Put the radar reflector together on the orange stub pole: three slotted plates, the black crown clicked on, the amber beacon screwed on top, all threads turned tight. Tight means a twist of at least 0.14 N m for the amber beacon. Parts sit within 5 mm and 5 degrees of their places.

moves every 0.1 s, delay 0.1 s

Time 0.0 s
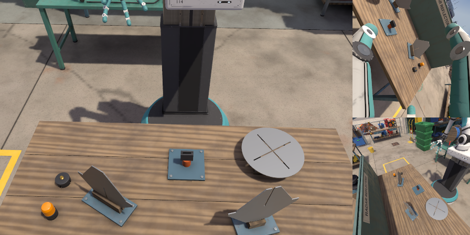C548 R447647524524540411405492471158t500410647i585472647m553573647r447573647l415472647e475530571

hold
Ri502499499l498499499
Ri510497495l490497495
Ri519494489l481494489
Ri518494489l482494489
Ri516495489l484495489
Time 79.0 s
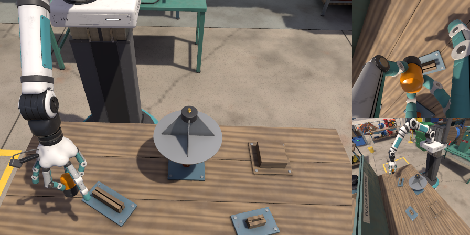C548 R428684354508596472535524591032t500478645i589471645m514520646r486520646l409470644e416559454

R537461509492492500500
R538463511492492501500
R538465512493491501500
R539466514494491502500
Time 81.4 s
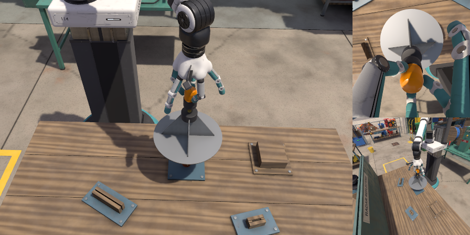C548 R512651406500600500455500589032t500478645i589471645m514520646r486520646l410471645e450548478

hold
R498503501500499500500t500523486m486481486r515481486
R498508501t500521488m487482488r514482488
R498509501500499500500t500520489m487483489r513483489
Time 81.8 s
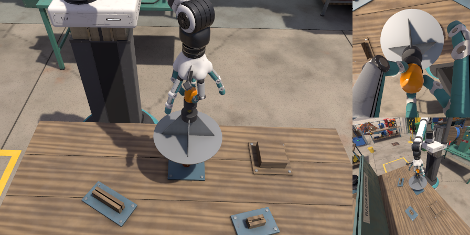C548 R512652406500600500455500589032t500478645i589471645m514520646r486520646l410471645e451548478

R499507501500499500500
R499506501t500519490m488484490r512484490
R499505501500503500500
R499502501500522500500m488485490r512485490
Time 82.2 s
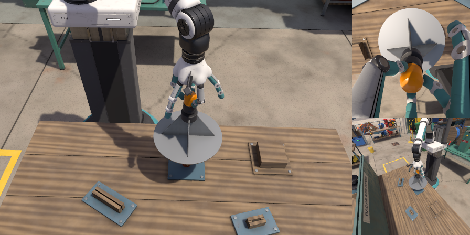C548 R512656406500600500454500589032t500477646i589471645m514520646r486520646l410471645e451550476

R499500501500542500500t500519490
R499500501500552500500m488485491
R499500501500554500500t500518490
R498500502500554500500
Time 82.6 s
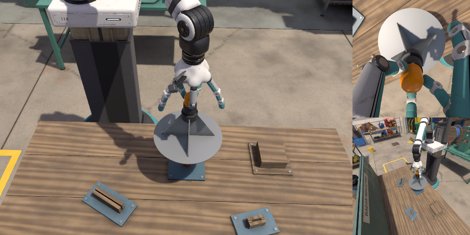C548 R512656406500600500503500600032t500477646i589471645m515520646r486520646l410471645e452550476

R498500502500554500500
R499500501500554500500
R499500501500554500500
R499500502500554500500
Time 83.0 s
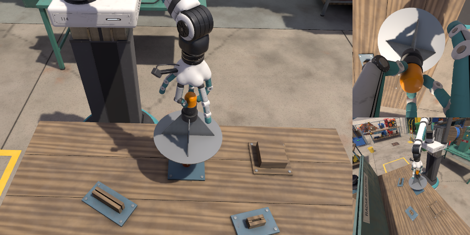C548 R512656406500600500574500568032t500477646i589471645m515520646r486520646l410471645e451550476

R499500502500554500500
R499500501500554500500
R499500501500554500500
R499500502500554500500
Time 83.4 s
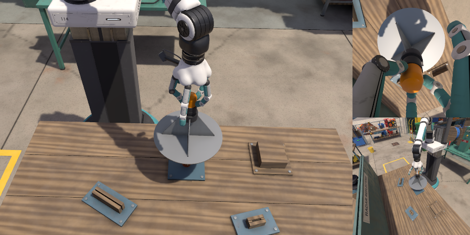C548 R512656406500600500600500495032t500477646i589471645m515520646r486520646l410471645e452550476

R498500502500553500500
R498500502500553500500
R499500501500554500500
R499500501499554500500
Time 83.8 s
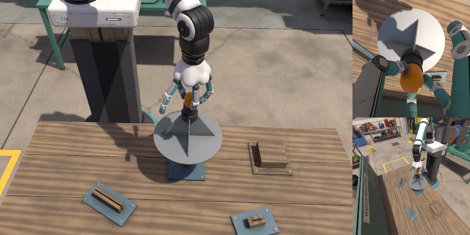C548 R512657406499600500567500426032t500477646i589471645m515520646r486520646l410471645e452550476

R499500502499554500500m488486491r511485491
R499500502500554499500
R498500502500554499500
R498500501500554500500
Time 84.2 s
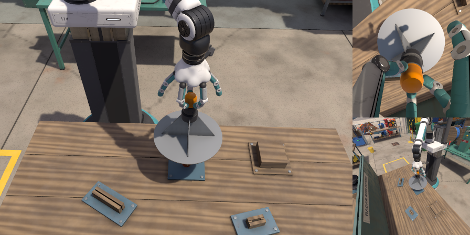C548 R512657406500600500483500401032t500477646i589471645m515520646r486520646l410471645e451550476

R499500502500554500500
R499500502500554500500
R498500502500554500500
R498500501500554500500
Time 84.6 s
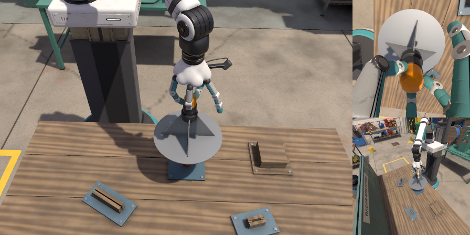C548 R512657406500600500424500435032t500477646i589471645m515520646r486520646l410471645e452550476

R498500501500553500500
R499500502500553500500
R499500502500554500500
R498500502500554500500
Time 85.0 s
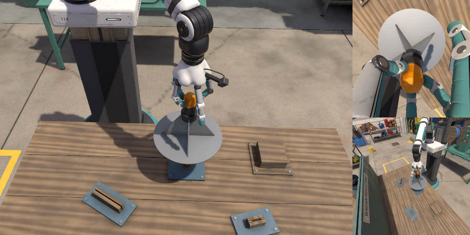C548 R512657406500600500400500509032t500477646i589471645m515520646r486520646l410471645e451550476

R498500502500540500500
R499500501500518500500
R499500501
hold
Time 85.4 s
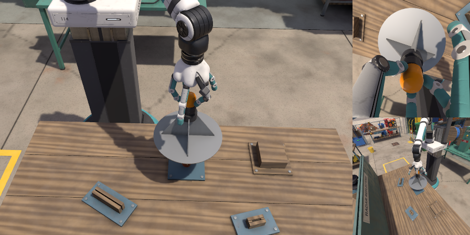C548 R512657406500600500420500561032t500477646i589471645m515520646r486520646l410471645e451550476

R499499501500500500500
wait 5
R499498501
hold
hold
R499499501t500512494m492491494r507490494
R498500502t500503499m498498499r502497499
Rt500499500m500501500r500501500
hold
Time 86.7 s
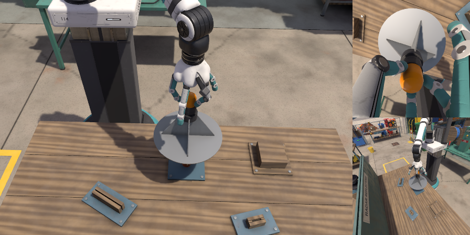C548 R512657406500600500420500561034t500476646i589471645m515521646r485521646l410471645e451550477

Rt500499500m500501500r500501500
Rm500501500r499501500
Rt500497500m502503500r498503500
Rt500492500i510497495m504505500r496505500l490497495
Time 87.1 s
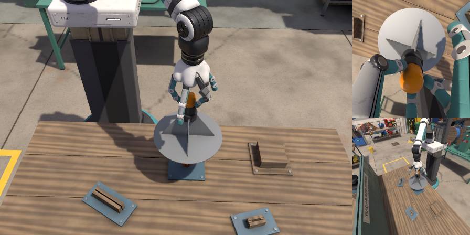C548 R512657406500600500420500561037t500475646i589471645m516522646r484522646l410471645e451550476

Ri516495491l487496492
Ri516495490l487496492
Ri512496491l489496492
Ri509497492l489496491
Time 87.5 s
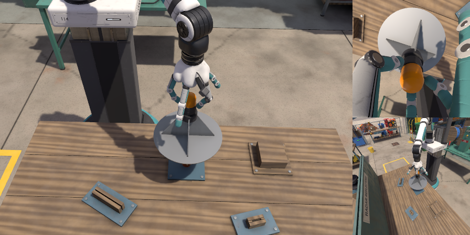C548 R512657406500600500420500561050t500467646i605466635m519527646r481527646l396466637e451550476

Ri507498494l492497493
hold
R499499501500494500500l497499497
R499499501500474500500
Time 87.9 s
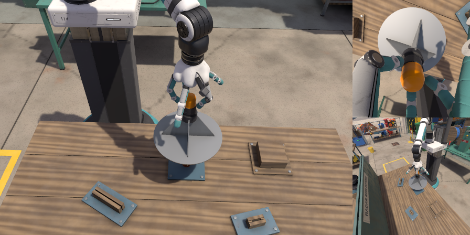C548 R512657406500600500420500560051t500467646i612464630m519527646r481527646l389464630e451550476

R499499502500455500500l499500499
R499499502500448500500
R499498501500447500500
R499498501500447500500
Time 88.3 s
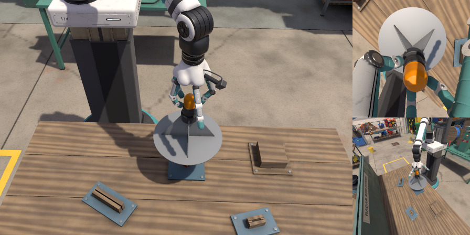C548 R512657407500600500401500490051t500467646i612464629m519527646r481527646l387464629e452550476

R499499501500447500500
R498499501500447500500
R498499501500447499500
R499498501500447499500
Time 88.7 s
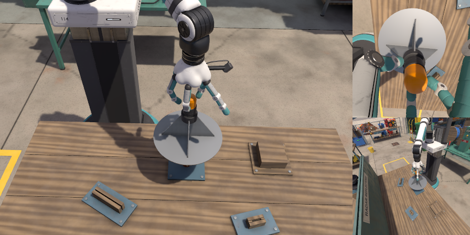C548 R512657406500600500438500422051t500467646i612464629m520527646r481527646l387464629e451550477

R499498501500447500500
R499499501500447500500
R499499502500447500500
R499499501500447500500
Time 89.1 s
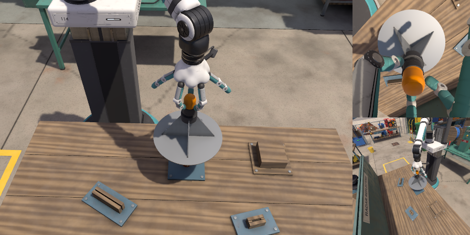C548 R512657406500600500502500400051t500467646i612464629m520527646r481527646l387464629e451550477

R499498501500447500500
R499499501500447500500
R499499501500447500500
R499499502500447500500
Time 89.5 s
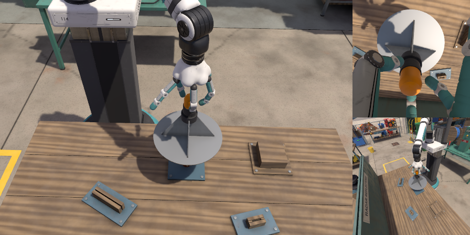C548 R512657406500600500573500432051t500467646i612464629m520527646r481527646l387464629e451550477

R499498502500447500500
R499498501500447500500
R498499501500447500500
R498499501500448500500
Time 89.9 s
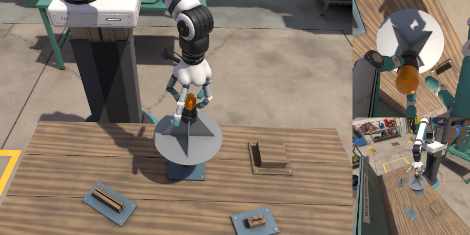C548 R512657407500600500600500504051t500467646i612464629m520527646r481527646l387464629e451550477

R499498501500448500500
R499498501500447500500
R499499501500447500500
R499499501500447499500
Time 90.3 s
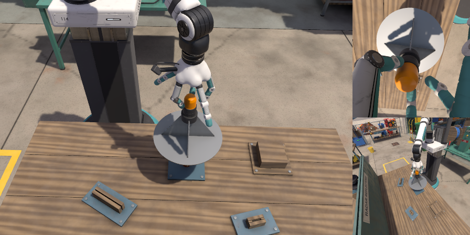C548 R512657406500600500567500574051t500467646i612464629m520527646r481527646l387464629e451550477

R499499501500447499500
R498499502500447500500t500501500m500499500r500499500
R498499502500447500500t500504500m497496500r502496500
R499498501500448500500t500508500m495494500r504494500
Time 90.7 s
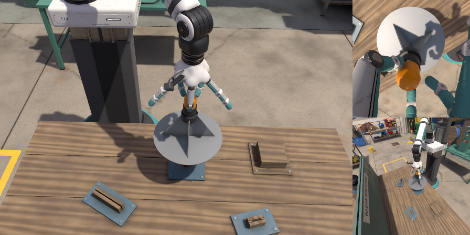C548 R512657407500600500494499600050t500467646i612464629m520527646r481527646l387464629e451550476

R499498501500465500500t500510500m494492500r506492500
Rt500503499m498498499r502498499l501500501
R499499501500515499500t500507497i496501504m496494497r505494497l504501503
R499499501499539499500t500512493i494502505m493490494r507491494l506502505
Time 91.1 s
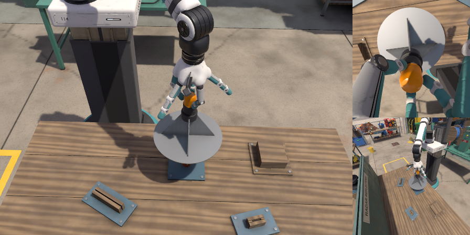C548 R512657407500600501458499591036t500474646i612464629m515521646r484521646l388464629e452550476

R499499501499551500500t500514494i494502505m492490495r507489495l506502505
R499498501500553500500t500513494i494502505r506490495l506502505
R499498501500553500500i494502505l506502505
R499499501500553500500i494502505l506502504
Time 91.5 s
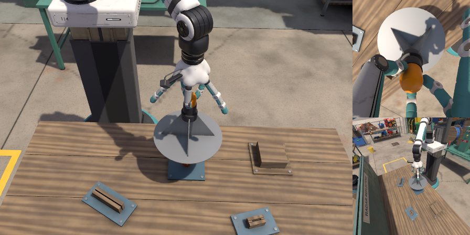C548 R512657406500600500530500596033t500476645i606466636m515520646r486520646l395466635e451550477

R499499501500553500500i494502504l506502504
R499498501500553500500i496501503l506502504
R499498501500553500500r505490495l507502504
R499499502500553500500i497501502l507502504
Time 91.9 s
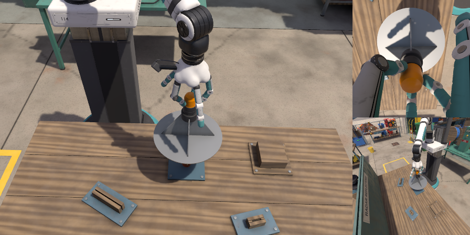C548 R512657406500600500589500546033t500476645i600468640m515520646r486520646l402468640e451550477

R499499502500553500500i500500499l507502504
R499498501500553500500
R499498501500554500500i499500500l504501502
R499499501500554500500i494502503
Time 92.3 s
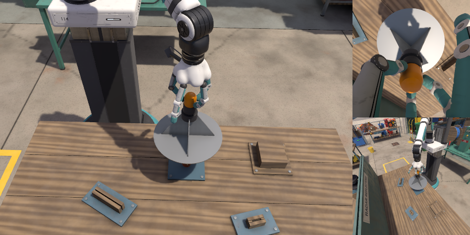C548 R512657407500600500591500459033t500476645i598468640m514520646r485520646l410470645e452550477

R498499501500553500500
R498498501500553500500i494502503
R499498501499553500500i495502502
R499499501499553500500
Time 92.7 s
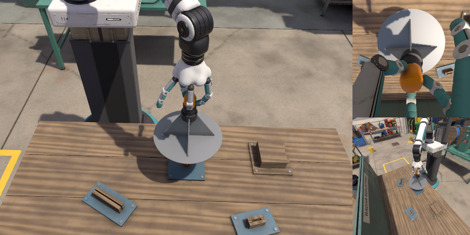C548 R512657406500600500544500410033t500476646i592470644m514520646r485520646l411471645e451550476

R499499502500553500500
R499498501500553500500
R499498501500553500500
R499499501500553499500
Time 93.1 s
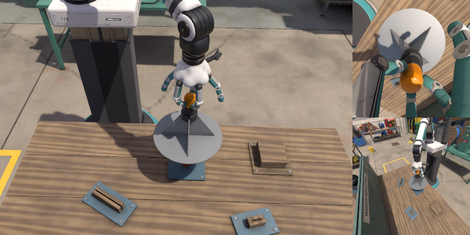C548 R512657406499600500458500409033t500476646i589471645m514520646r485520646l411471645e452550476

R498498501499553499500
R498498502500553500500
R499499502500553500500
R499499501500553500500
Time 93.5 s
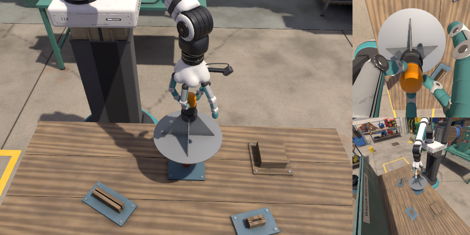C548 R512657407500600500410500457033t500476646i589471645m514520646r485520646l411471645e451550477

R499498501500553500500
R499498501500554500500
R499498501500554500500
R499498501500543500500
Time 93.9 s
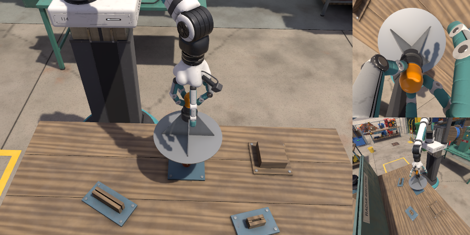C548 R512657407500600501406500535033t500476646i589471645m514520646r485520646l411471645e452550476

R499498501499522500500
hold
hold
hold
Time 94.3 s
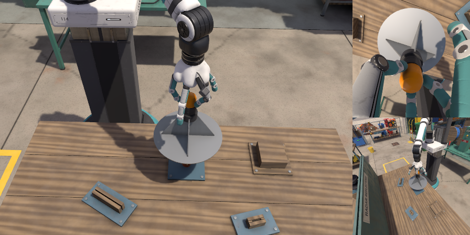C548 R512657406500600500420500561033t500476646i589471645m514520646r485520646l411471645e452550477

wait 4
Rt500507497m496495497r503495498
R498497502t500501500m500499500r500499500
Rt500499500m500501500r500501500
R499498501m500501500r500501500
Rt500500499m500501499r500501499
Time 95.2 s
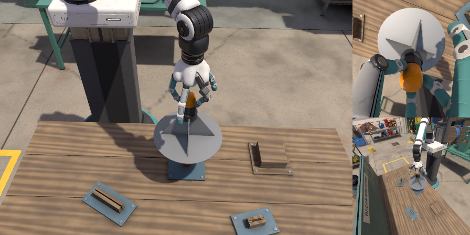C548 R512657406500600500420500560037t500474646i589471645m515521646r485521646l411471645e451550477

Rt500499499m501501499r499501499
Rt500495500i503499499m503504500r497504500l497499499
Rt500494500i511496494m504504500l488496493
Rt500495501i517494490m503504501r497504501l487496492
Ri515495490l487496492
